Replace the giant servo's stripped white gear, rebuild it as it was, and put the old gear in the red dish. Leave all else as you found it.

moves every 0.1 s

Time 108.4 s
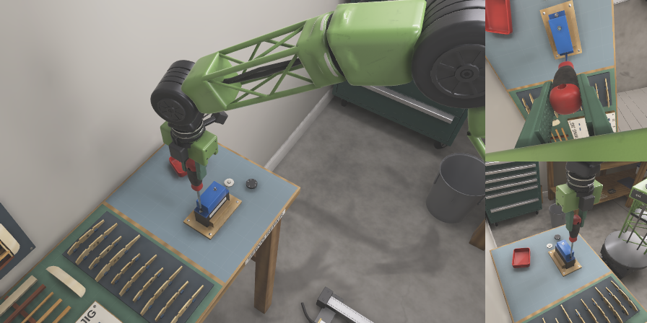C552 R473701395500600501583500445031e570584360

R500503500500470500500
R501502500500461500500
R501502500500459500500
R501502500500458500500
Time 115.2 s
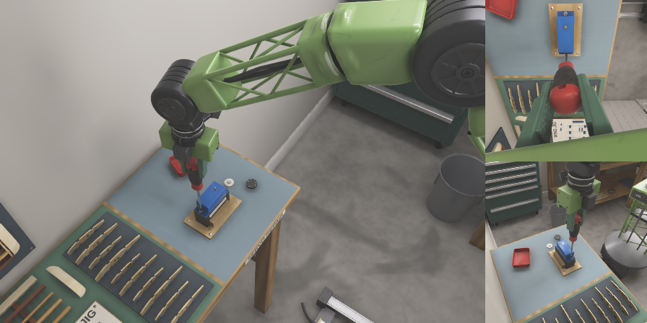C552 R473700395500600500590500457031e570584360

R499501500500527500500
R500503500500510500500
R501503500500488500500
R501502500500470500500
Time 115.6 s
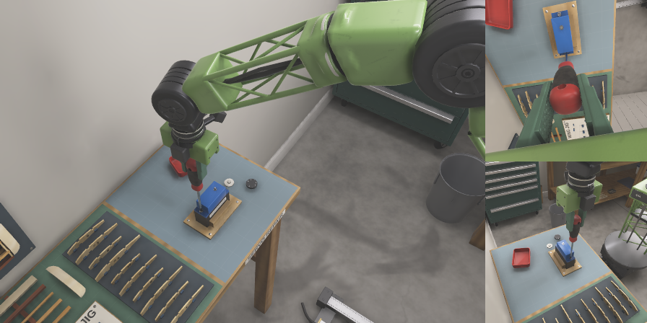C552 R473700395500600501586501449031e570584360

R500502500500461500500
R500502500500459500500
R500502500500458500500
R500502500500458500500
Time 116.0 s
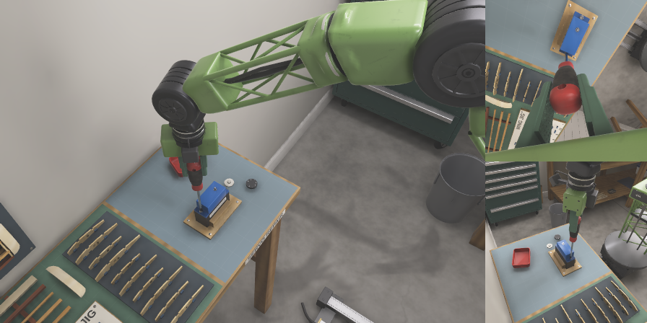C552 R473700395500600500599500514031e570584360

R501502500500459500500
R501502501500459500500
R501502501500458500500
R500502501500458500500
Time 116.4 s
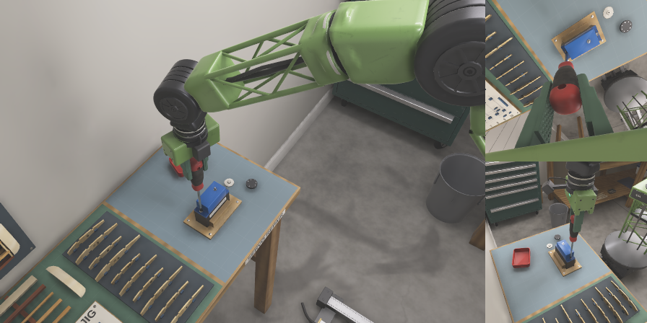C552 R474700395499600500573501568031e571583361

R500502500501459500500
R500502500501459500500
R500502501500458500500
R500502501500458500500
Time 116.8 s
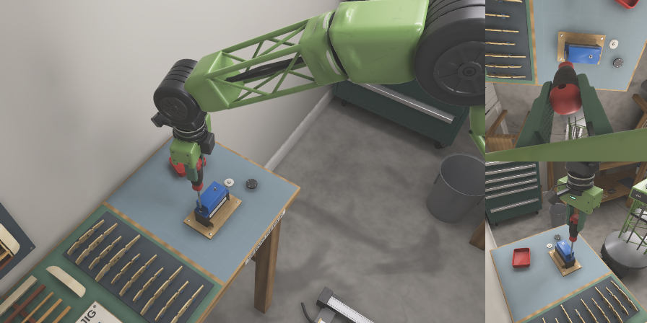C552 R474700395499600500528500596031e570583361

R500502501500459500500
R500502501501459500500
R500502501501458500500
R500502501501458500500
